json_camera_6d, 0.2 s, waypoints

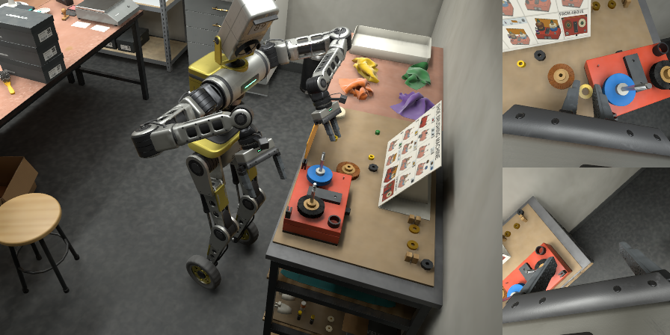R 47 48 1255, 35 90 24, -75 43 -51, 110. L 318 -118 1651, 38 89 27, -70 46 -54, 23. Base. Camera 1232, 3 -74 -67
{"right": {"position": [0.047, 0.048, 1.255], "rotation": [0.561, 0.003, -0.828, -0.750, 0.426, -0.507], "gripper": 0.110}, "left": {"position": [0.318, -0.118, 1.651], "rotation": [0.600, -0.019, -0.800, -0.703, 0.464, -0.539], "gripper": 0.023}, "base": [0.000, 0.000, 0.000]}

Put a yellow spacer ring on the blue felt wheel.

{"right": {"position": [0.047, 0.048, 1.255], "rotation": [0.561, 0.004, -0.828, -0.749, 0.427, -0.506], "gripper": 0.110}, "left": {"position": [0.283, -0.106, 1.614], "rotation": [0.592, -0.012, -0.806, -0.717, 0.449, -0.533], "gripper": 0.000}, "base": [0.000, 0.000, 0.000]}
